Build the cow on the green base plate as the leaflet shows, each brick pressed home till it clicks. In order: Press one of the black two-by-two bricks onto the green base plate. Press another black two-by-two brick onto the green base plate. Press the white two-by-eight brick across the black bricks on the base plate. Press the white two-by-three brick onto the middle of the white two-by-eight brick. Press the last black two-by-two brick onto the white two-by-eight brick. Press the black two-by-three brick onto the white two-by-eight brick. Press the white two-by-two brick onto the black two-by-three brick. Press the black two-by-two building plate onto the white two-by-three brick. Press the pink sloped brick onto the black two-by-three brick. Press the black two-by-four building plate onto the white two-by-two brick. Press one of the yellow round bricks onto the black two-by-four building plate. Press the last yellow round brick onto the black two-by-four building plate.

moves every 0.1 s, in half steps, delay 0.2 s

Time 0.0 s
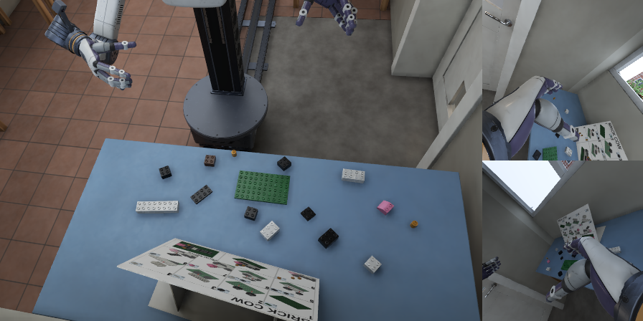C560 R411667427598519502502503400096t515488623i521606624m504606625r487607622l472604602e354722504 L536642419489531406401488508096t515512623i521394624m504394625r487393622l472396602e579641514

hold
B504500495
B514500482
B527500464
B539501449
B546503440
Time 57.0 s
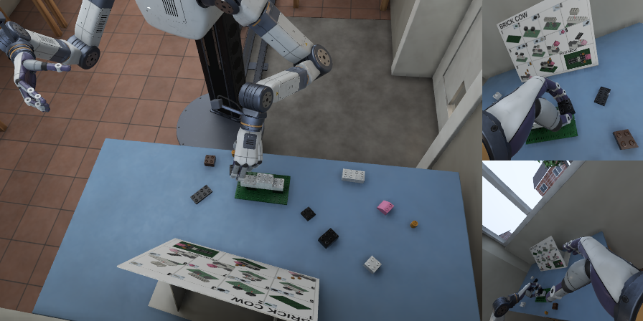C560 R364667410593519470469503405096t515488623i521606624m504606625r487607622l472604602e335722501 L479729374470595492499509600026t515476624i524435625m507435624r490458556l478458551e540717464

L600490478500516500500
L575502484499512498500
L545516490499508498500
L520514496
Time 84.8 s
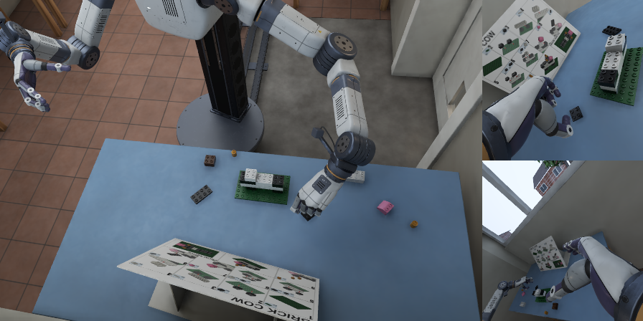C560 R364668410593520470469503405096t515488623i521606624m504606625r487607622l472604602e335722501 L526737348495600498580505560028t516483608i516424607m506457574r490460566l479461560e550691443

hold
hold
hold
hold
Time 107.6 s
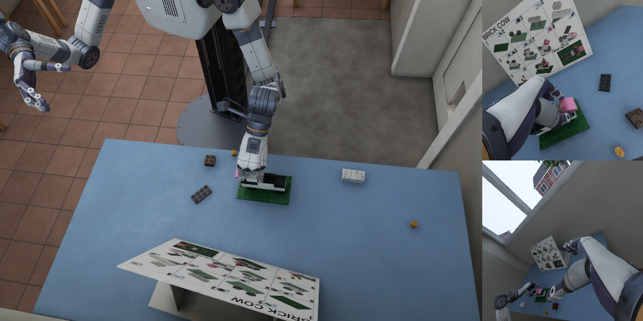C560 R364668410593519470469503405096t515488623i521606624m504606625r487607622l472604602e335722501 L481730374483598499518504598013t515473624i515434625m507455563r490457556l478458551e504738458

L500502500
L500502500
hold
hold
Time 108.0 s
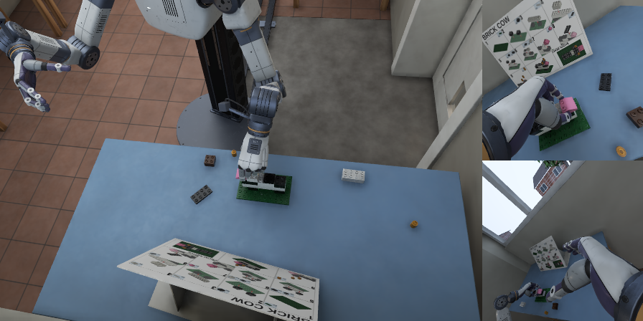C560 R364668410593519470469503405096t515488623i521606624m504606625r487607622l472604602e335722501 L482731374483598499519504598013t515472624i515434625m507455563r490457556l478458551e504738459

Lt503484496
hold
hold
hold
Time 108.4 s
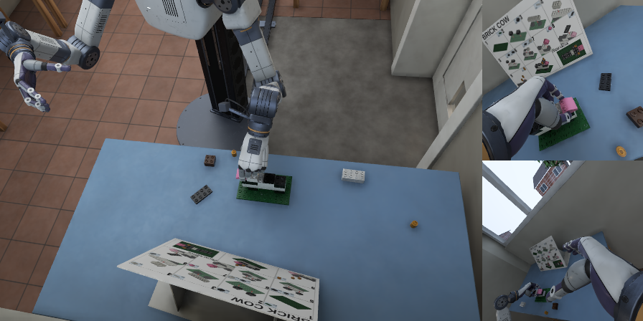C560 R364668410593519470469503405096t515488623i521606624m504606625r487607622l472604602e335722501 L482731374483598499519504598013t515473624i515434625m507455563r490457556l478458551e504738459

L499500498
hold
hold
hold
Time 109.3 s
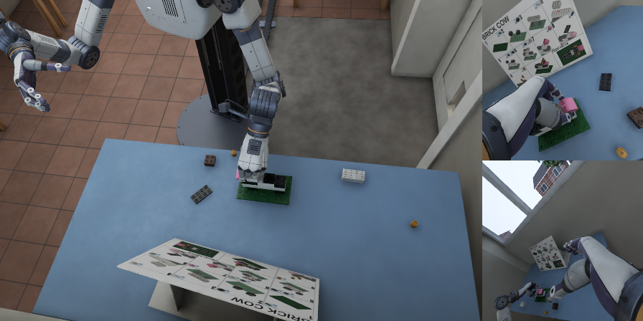C560 R364667410593519470469503405096t515488623i521606624m504606625r487607622l472604602e335722501 L481732374483598499519505598014t516474625i515434625m507455563r490457556l478458551e504738459

L502528499
hold
hold
hold
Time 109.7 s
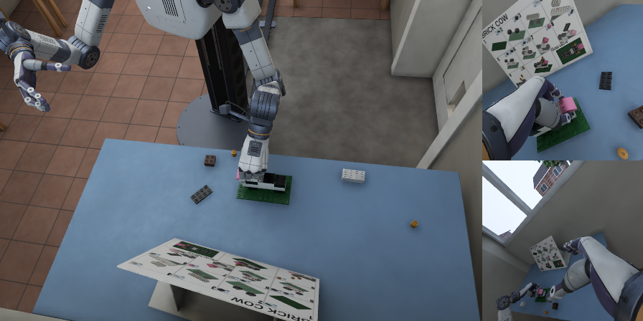C560 R364667410593519470469503405096t515488623i521606624m504606625r487607622l472604602e335722501 L482734374482598498519505598015t516474625i515433625m507455563r490457556l478458551e504739461

hold
L500508500
L500502500
hold
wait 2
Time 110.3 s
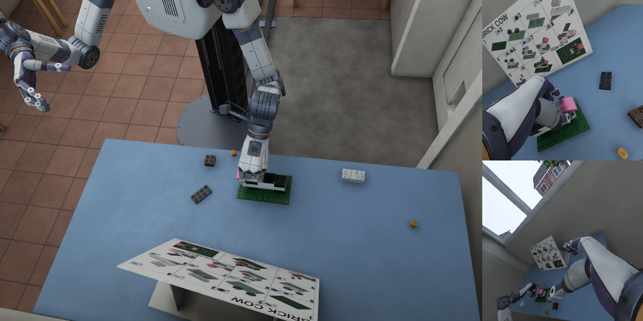C560 R364668410593519470469503405096t515488623i521606624m504606625r487607622l472604602e335722501 L482733374483598499519505598015t515474625i515433625m507455563r490457556l478458551e504739460

Lt500484496i502514496
Lt500495500i501501501m500500501
Lt499514502i499483502m500501505r500502502l500500501
Lt499530501i499467500m500501508r500501504l501502503
L500502500t500536498i500468498m499499507r500503507l500501504
Li501481497m499500506r500501507l501502506
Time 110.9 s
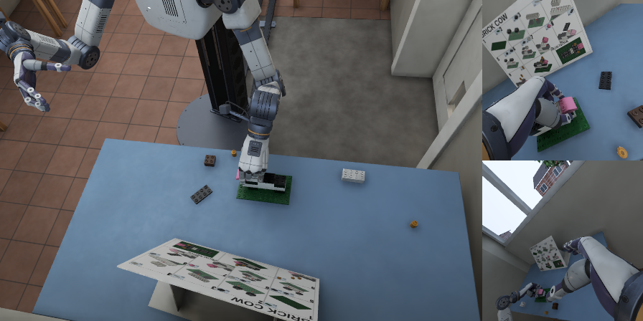C560 R364667410593519470469503405096t515488623i521606624m504606625r487607622l472604602e335722501 L482734374483598499519504598026t515481626i515423627m507456566r490458557l478458552e504739461

Li501491497m500501504
Lr500499503l500501504
Li500497499r500500502l500500502
hold
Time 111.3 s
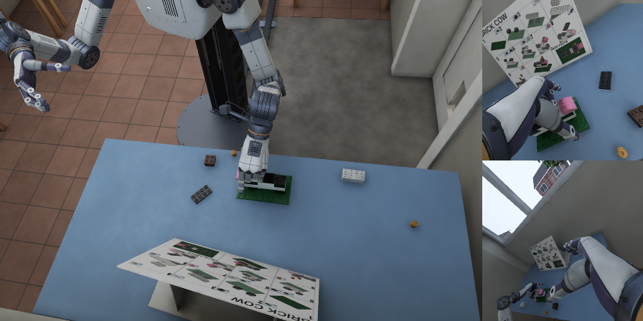C560 R364667410593519470469503405096t515488623i521606624m504606625r487607622l472604602e335722501 L482734374483598499519504598069t515511623i515397625m506456573r490460564l479461558e504739461

hold
hold
L498478501500498500500t500492501i500504501
L493460498502494499500t500484501i500511502
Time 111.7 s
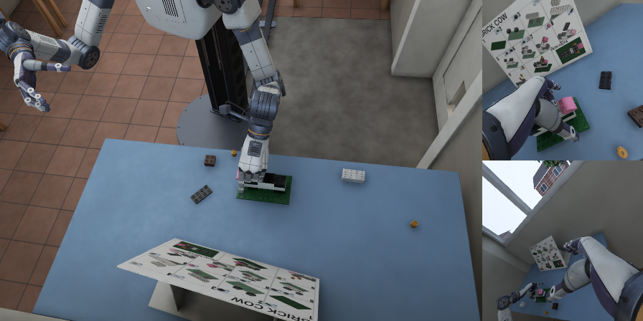C560 R364667410593519470469503405096t515488623i521606624m504606625r487607622l472604602e335722501 L482734374483598499519504598071t515512623i515394624m506457574r490460566l479461559e504739461

L475470495501484496500t500485498i500512501
L458494493502472493500t500488493i500513495
L449510491502464493500t501488485i500511490
L449516491502462493500t501490485i501513483
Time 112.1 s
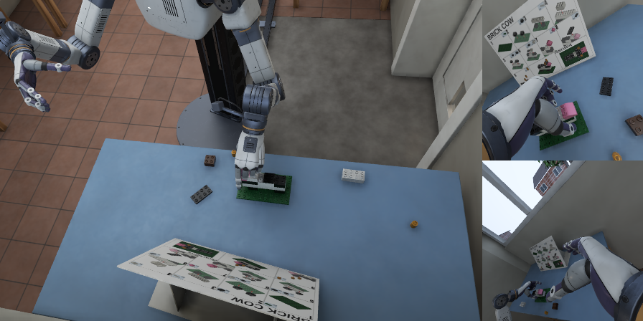C560 R364667410593520470469503405096t515488623i521606624m504606625r487607622l472604602e335722501 L478728373485599498510504599049t515496623i515407625m506457574r490460566l479461559e503738456

L449520491502462493500t500496491i501509487
L449520491502462493500t499497496i500503493
L449520491501464491500t499499500i499500501e454502488
L449520491501464491500t500494498i500503499m500500498r500500498l500500499e470496478
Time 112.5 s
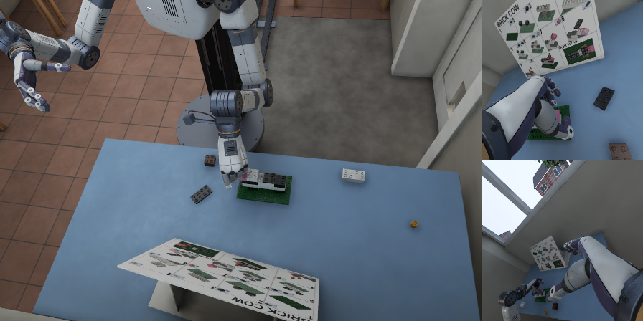C560 R364667410593520470469503405096t515488623i521606624m504606625r487607622l472604602e335722501 L468732371490599496483502598030t516485608i516423608m506457574r490460566l479461559e493739454

L451520491502462493500t500500501i500502499m500499500r500500499l501500500e467494475
L451520491502462493500t501496499i501506497m500500498r500500498l500500499
L448520489502464493500t501502500i500499500m500500501r500500501l500500501
L451520491502466493500
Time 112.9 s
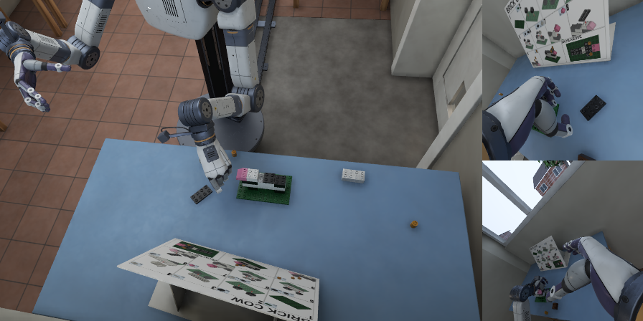C560 R364667410593520470469503405096t515488623i521606624m504606625r487607622l472604602e335722501 L457736369497600496456503590027t516482607i516424607m506456573r490460565l479461559e484739450

L464526493500474494500
L478530497501484496500
L491522499
L497506499500498500500
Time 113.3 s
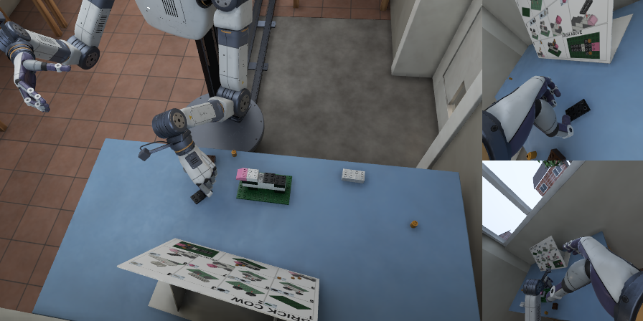C560 R364668410593519470469503405096t515488623i521606624m504606625r487607622l472604602e335722501 L448741368503600496438505578028t517483607i516424608m506457574r490460566l478461560e473738447

L500500500
hold
hold
L500520500
L498540501
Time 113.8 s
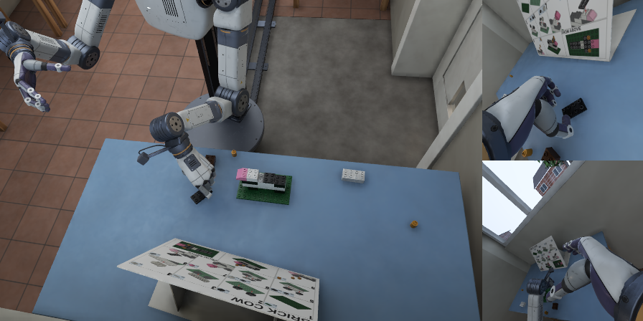C560 R364667410593519470469503405096t515488623i521606624m504606625r487607622l472604602e335722501 L448742368503600497436505577028t517483607i516423608m506457574r490460566l478461560e471738448

L498548501
L498544501
L500530500
L500516500
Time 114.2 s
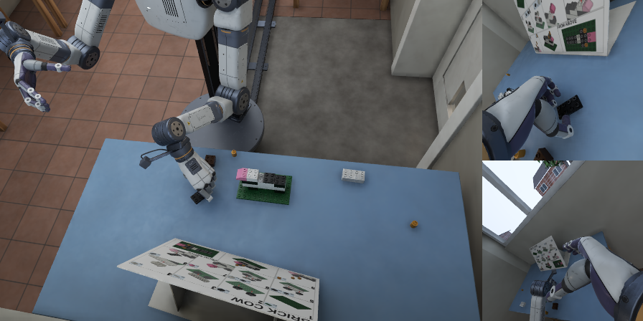C560 R364668410593519470469503405096t515488623i521606624m504606625r487607622l472604602e335722501 L447749368503600497436505577028t517483607i516423608m506457574r490460566l478461560e472739451

L499506498
L500506500t499500500
L500508500
hold
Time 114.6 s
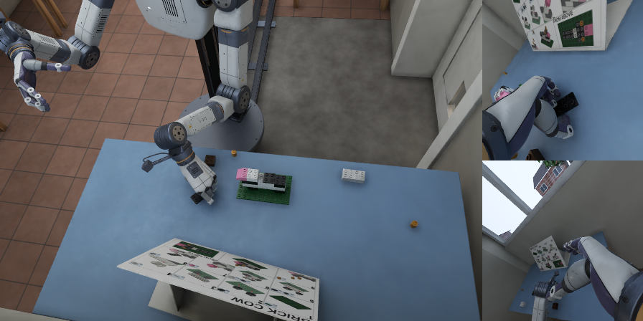C560 R364667410593519470469503405096t515488623i521606624m504606625r487607622l472604602e335722501 L447753368503600496436505577028t516483607i516423608m506457574r490460566l478461560e472739453

hold
L502506499t501495500i500505500
L502504499
Lt501495500i500505500
Lt501497500i501505500
Li501505500
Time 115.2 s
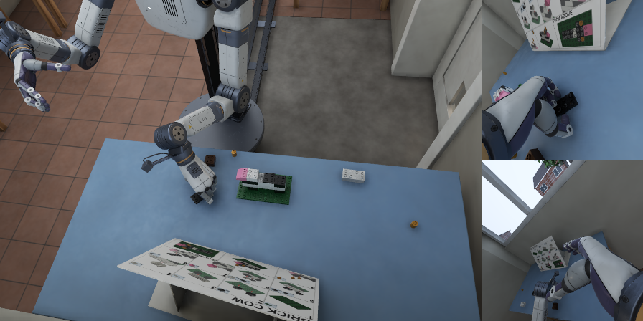C560 R364667410593519470469503405096t515488623i521606624m504606625r487607622l472604602e335722501 L447753368503600497436504577023t516480606i517427608m506457574r490460566l478461560e472739453

Lt501498500i501505500
Lt500503500i500505500
Li500505500
Lt500497500i500502499l500500499
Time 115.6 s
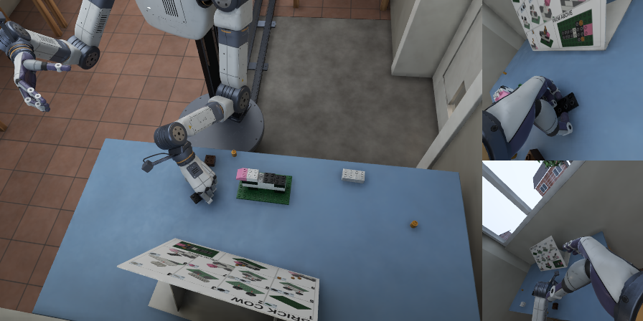C560 R364667410593519470469503405096t515488623i521606624m504606625r487607622l472604602e335722501 L447753368503600497436504577018t516478606i518433608m506457574r490460566l478461560e472739453

Lt501491499i501504498m500500497r500500497l501500497
Lt501488498i501506497
Lt501491497i501508496m500500497r500500497l501499497
Lt501490497i502511495m500500497r500500497l501500497
Lt501491497m500500497l500500498
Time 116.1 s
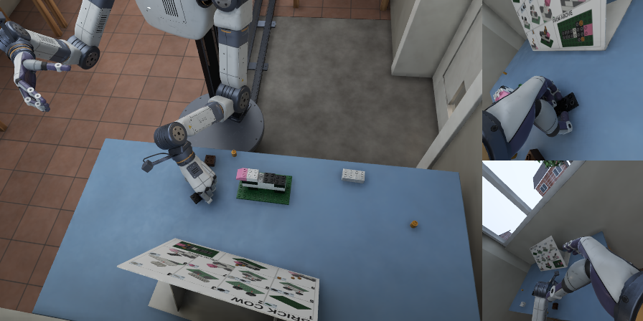C560 R364667410593519470469503405096t515488623i521606624m504606625r487607622l472604602e335722501 L447753368503600496436505577016t517476607i517434608m506456571r490460563l479461557e472739453

Lm500500497r500500497l500500498
hold
L500500500m500500497r500499497l500499498
L500480500e503496489
L500452500e499492477
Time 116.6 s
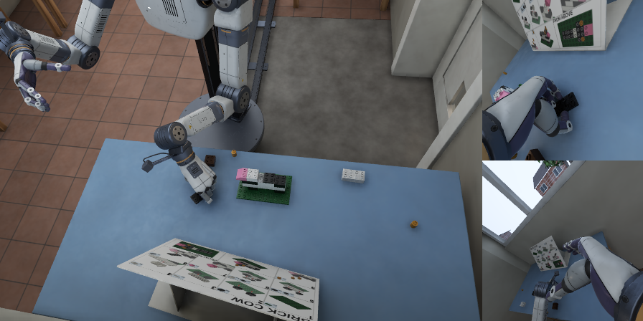C560 R364667410593519470469503405096t515488623i521606624m504606625r487607622l472604602e335722501 L447753368503600496436505577015t517475607i518433608m506456568r490460560l479460554e472739453

L504420499500506500500t500491496m500499498r499499498l500499498e497486465
L506402500500514500500e499482458
L513408502500524500500e511484463
L520430502500532500500m500499499r500498499e525490473
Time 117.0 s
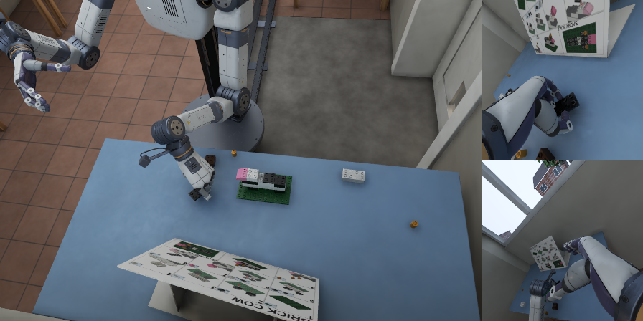C560 R364668410593519470469503405096t515488623i521606624m504606625r487607622l472604602e335722501 L447746368503600497436505577015t517476607i518434608m506456565r490459558l479460553e472738448

L522462503502538499500e537498490
L521484501500540500500e545502502
L522496503500540500500
L524498503501538502500
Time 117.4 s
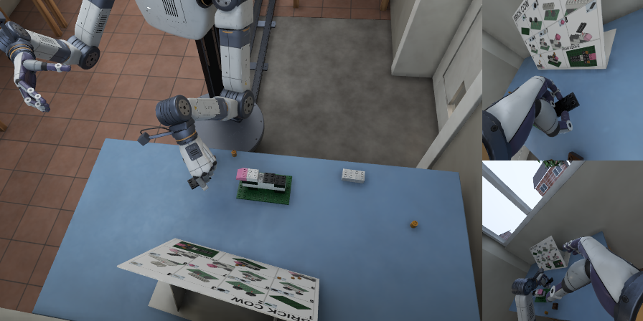C560 R364668410593519470469503405096t515488623i521606624m504606625r487607622l472604602e335722501 L450729368502600496453505588016t517475607i518434608m506455563r490457556l478459551e477736443

L524498503501538502500
L523498501500540500500
L521500501500540500500
L522500503500538500500
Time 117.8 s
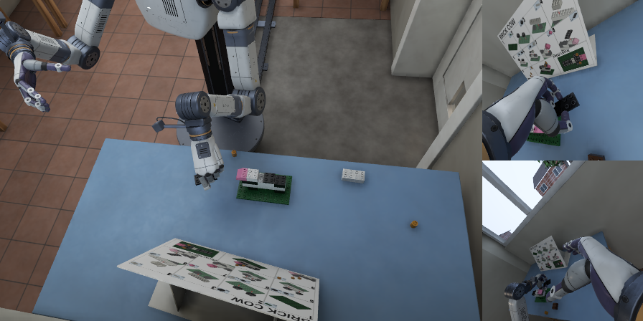C560 R364667410593519470469503405096t515488623i521606624m504606625r487607622l472604602e335722501 L456728369501600496484504599016t517475607i518434608m506455563r490457556l478459551e487737445

L522498503498538501500
L522498503501538502500
L524498503501540502500
L523500501500540500500
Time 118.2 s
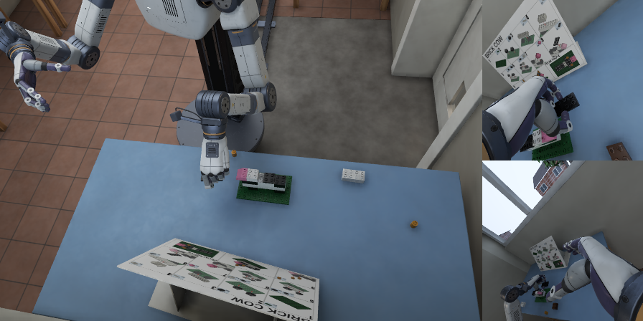C560 R364667410593519470469503405096t515488623i521606624m504606625r487607622l472604602e335722501 L460728369500600495513505599016t517475607i518434608m506455563r490457556l478459551e496736447

L523500501500538500500
L524498503500538500500
L524498503501540502500
L521498501501540502500
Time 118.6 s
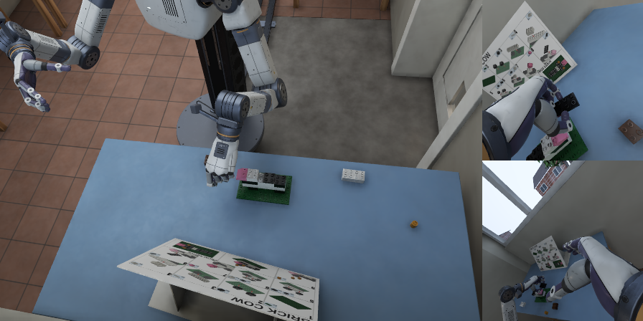C560 R364667410593519470469503405096t515488623i521606624m504606625r487607622l472604602e335722501 L465728369499600496541504591016t517475607i518434608m506455563r490457556l478459551e505734448

L521498501500538500500
L522498503500538500500
L524500503500538500500
L523500501500538500500t499491496i502511496
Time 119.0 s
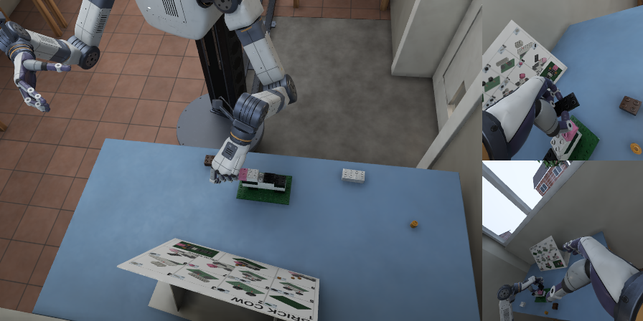C560 R364667410593519470469503405096t515488623i521606624m504606625r487607622l472604602e335722501 L469727370497600496563505577016t517475607i518434608m506455563r490457556l478459551e512731447

L523498501500540500500
L521498501501540502500e515482482
L521498501501538502500e522478483
L521498501500538500500e541466485
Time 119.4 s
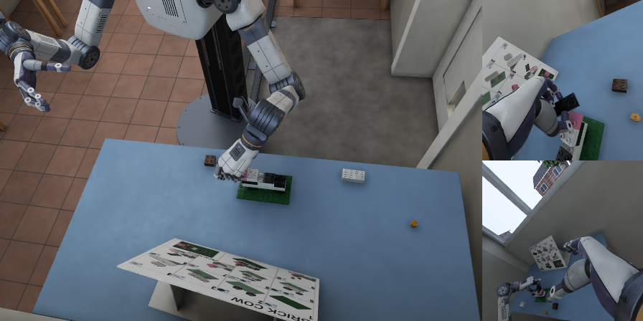C560 R364667410593519470469503405096t515488623i521606624m504606625r487607622l472604602e335722501 L474727370496600497582505556016t517475607i518434608m506455563r490457556l478459551e518727445

L522500503502540499500e541462485
L524500503502540499500e539460483
L521498501500538500500e539458483
L521498501500538500500e541452485
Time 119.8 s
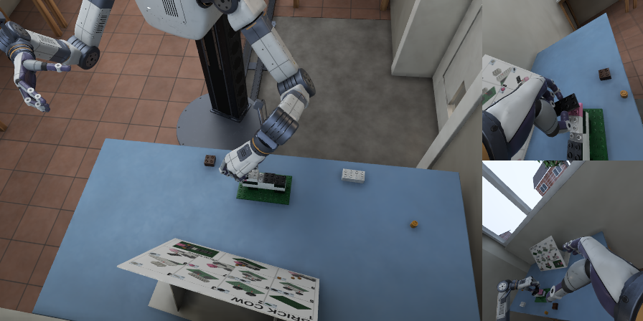C560 R364667410593519470469503405096t515488623i521606624m504606625r487607622l472604602e335722501 L480727371495600499596505526016t516475607i518433609m506455563r490457556l478459551e525721442

L521498501500540500500e543444482
L521500501500538500500e541444483
L517510501501528502500e524466490
L511520501501518502500
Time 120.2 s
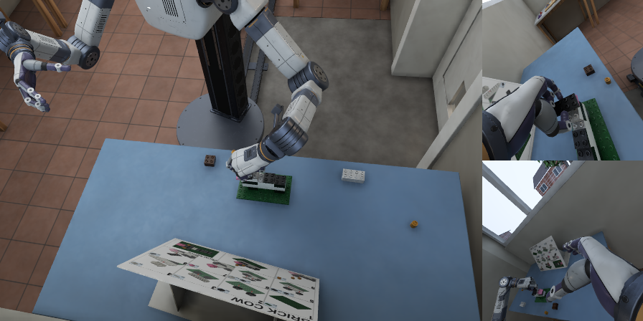C560 R364667410593519470469503405096t515488623i521606624m504606625r487607622l472604602e335722501 L484727371496600500600504497016t516475607i518433609m506455563r490457556l478459551e534710438

L504516501500508500500
hold
hold
hold
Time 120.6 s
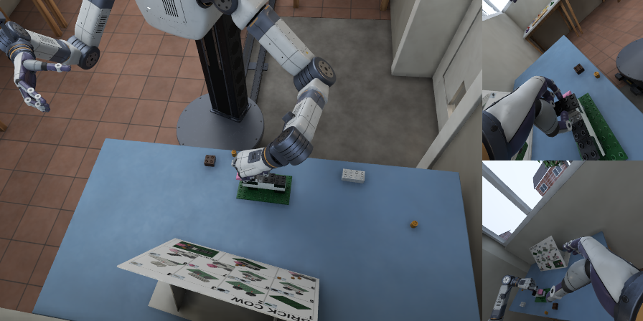C560 R364667410593519470469503405096t515488623i521606624m504606625r487607622l472604602e335722501 L487729372495600501598505482016t516475607i518433609m506455563r490457556l478459551e537706436

hold
Le513484500
Le532458500
Le542438501
Le542430499
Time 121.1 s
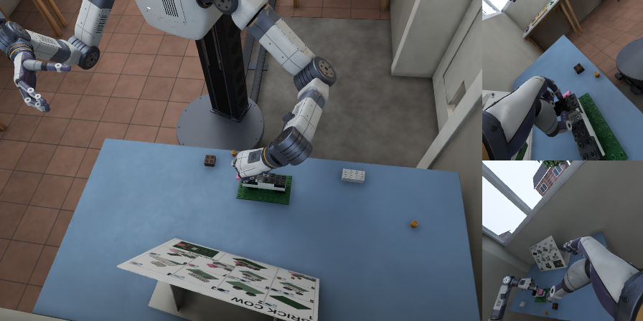C560 R364668410593519470469503405096t515488623i521606624m504606625r487607622l472604602e335722501 L487729372495600501598505482016t516475607i518433609m506455563r490457556l478459551e538705436

L498500501e537426497
Le532424494
Le525426492
Le518430492
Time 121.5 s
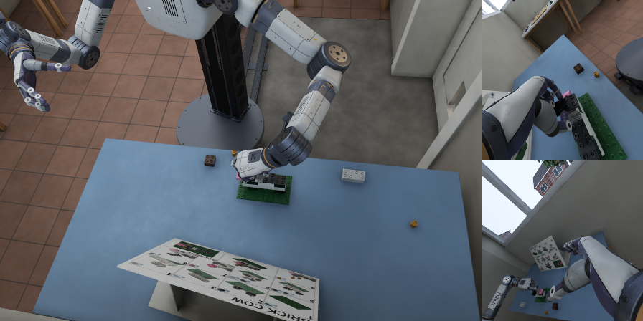C560 R364667410593519470469503405096t515488623i521606624m504606625r487607622l472604602e335722501 L487729372496600501598504482016t516475607i518433609m506455563r490457556l478459551e546690436

Le510444491
hold
hold
hold
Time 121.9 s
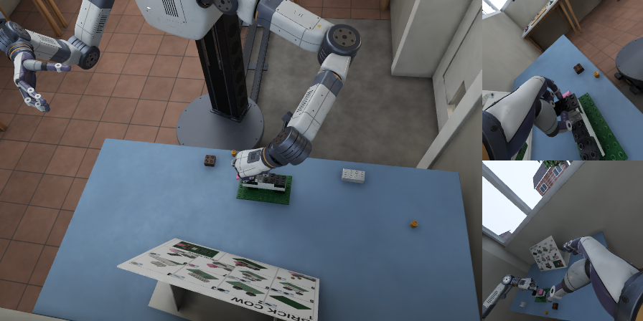C560 R364667410593519470469503405096t515488623i521606624m504606625r487607622l472604602e335722501 L487729372496600501598505482016t516475607i518433609m506455563r490457556l478459551e550676434

hold
L502500499508498499500
L502500499516496499500
L501500497518494498500
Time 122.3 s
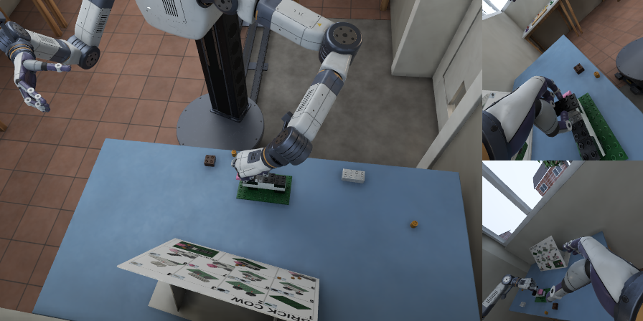C560 R364667410593519470469503405096t515488623i521606624m504606625r487607622l472604602e335722501 L487729372495600502598505483016t516475607i518433609m506455563r490457556l478459551e550675434

L501502497518494498500
L502504499t502492496i501511494
L501506502504498499500
L501506502
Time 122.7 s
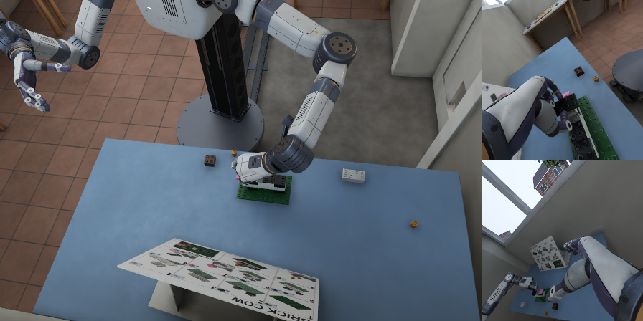C560 R364668410593519470469503405096t515488623i521606624m504606625r487607622l472604602e335722501 L487730372496599513599506487016t516475607i518433609m506455563r490457556l478459551e547680432

L500506500
hold
hold
hold
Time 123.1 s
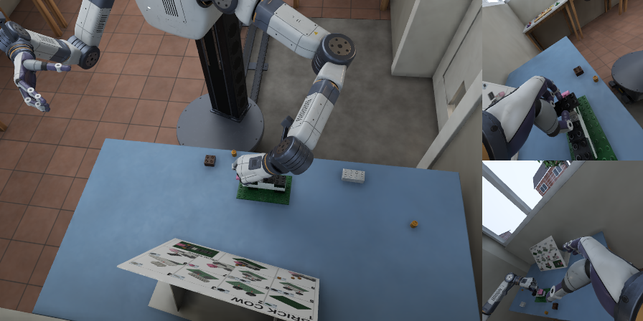C560 R364667410593519470469503405096t515488623i521606624m504606625r487607622l472604602e335722501 L487731372496599515599505488016t518475607i518434609m506455563r490457556l478459551e547681431

L500500500
hold
hold
Lt499491496
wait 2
L500500500499512498500
L497500499499520496500
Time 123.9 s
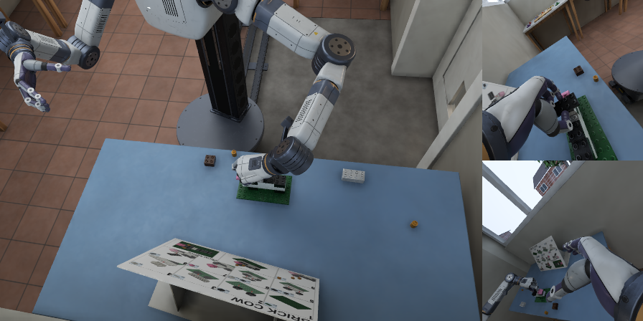C560 R364667410593519470469503405096t515488623i521606624m504606625r487607622l472604602e335722501 L487731372496599515599505488016t518475607i518433609m506455563r490457556l478459551e547681431

L497500499499516498500
hold
hold
L500500500
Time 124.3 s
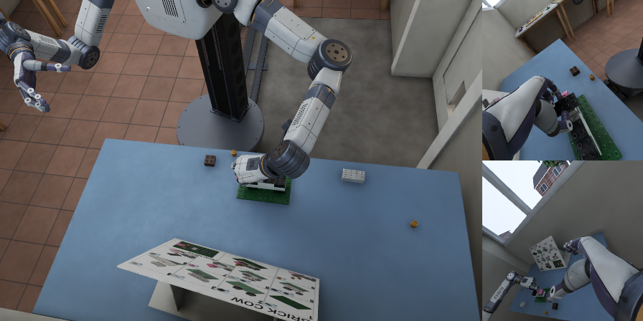C560 R364668410593519470469503405096t515488623i521606624m504606625r487607622l472604602e335722501 L487731372499599515597504478016t518475607i518433609m506455563r490457556l478459551e544684429

hold
L500502500
L500506500
L500508500
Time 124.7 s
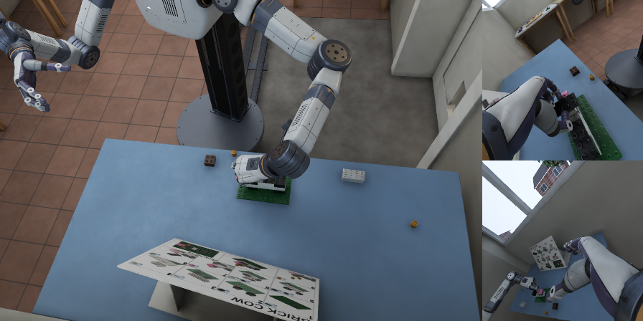C560 R364668410593519470469503405096t515488623i521606624m504606625r487607622l472604602e335722501 L487731372499599515597504478016t518475607i518433609m506455563r490457556l478459551e544684429

L500512500
L500512500
Lt498491496
hold
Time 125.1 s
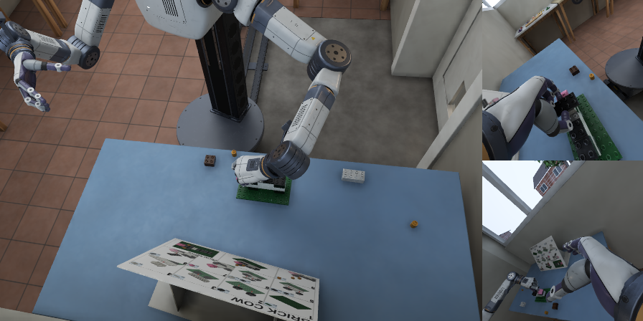C560 R364667410593519470469503405096t515488623i521606624m504606625r487607622l472604602e335722501 L487732372499599514597504478016t518475607i518433608m506455563r490457556l478459551e544685429

hold
L500504500t499496498i501506498
L500498500t501500500i500501500
Lt500502500i500498500
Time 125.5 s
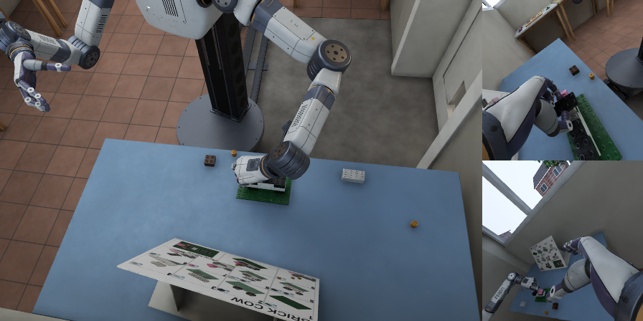C560 R364667410593519470469503405096t515488623i521606624m504606625r487607622l472604602e335722501 L487732372499599514597504478016t518475607i518433608m506455563r490457556l478459551e544685429

L500496500t500505500i500496500
L501488504t499506501i499493500m500501503r500501502l500501501
L502482506t499503500m500501505r500504504l501503503
L501488504t499500499m500500506r500501505l501502505
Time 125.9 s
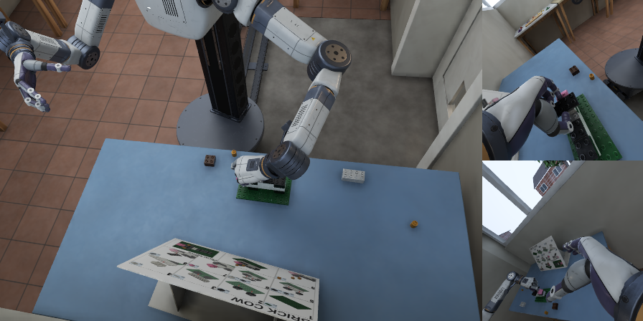C560 R364668410593519470469503405096t515488623i521606624m504606625r487607622l472604602e335722501 L487732372499599515597504478021t518479607i518430608m506455563r490457556l478459551e544685429

Li500500499m500500506r500501503
L500500500i500501500m500501505r500499504
Lm500501504r500499503l500500502
Lt500494500i500506500m500501503r500501505l500500504
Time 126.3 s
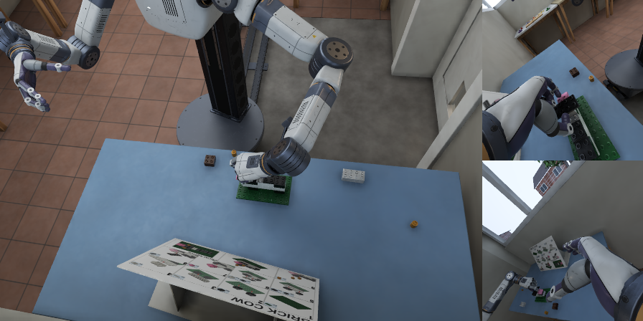C560 R364667410593519470469503405096t515488623i521606624m504606625r487607622l472604602e335722501 L487730373499599515597504478024t517480606i517426607m506456571r490459561l479461556e545683430

Lt500493500i500502499r500501503
Lt500491498i501508497m500500499r500501500l500499500
Lt501493500i501505500m500499500r500500501l500500501
Lt500501500i500504501r500500501
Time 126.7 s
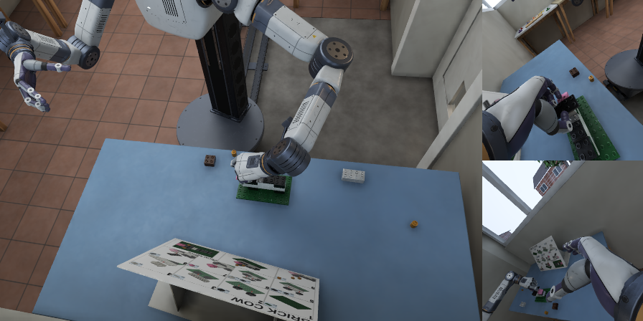C560 R364667410593519470469503405096t515488623i521606624m504606625r487607622l472604602e335722501 L487729373499599515597504478016t517474606i517430607m506457574r490460566l478461559e545683430

Lt500502501i500503502m500500501r500500501
Lt500500501
Lt500497500
Lt501497498i501504498l501500499
